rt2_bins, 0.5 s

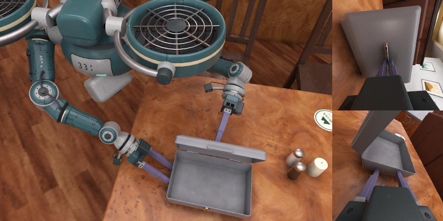R 314 271 32, 20 85 -49, 95 -4 32, 50. L 234 407 150, 90 -18 -39, 39 -1 92, 8. Camera 673 333 854, -59 -11 -80, -19 98 0

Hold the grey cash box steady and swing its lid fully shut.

0 128 128 128 128 128 128 95 155 127 123 130 202 128 255
